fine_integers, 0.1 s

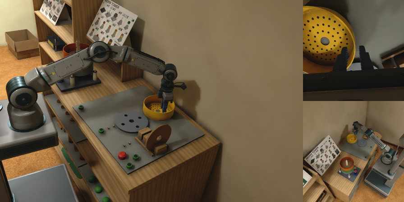R 722 -156 97, 0 0 -100, -30 -95 0, 23. Camera 22 -1099 942, 45 69 -57, 87 -48 11
72174,-15595,9741,-31023,4788,-8,2324

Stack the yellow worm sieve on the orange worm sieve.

72173,-15653,9027,-31024,4794,-26,2324
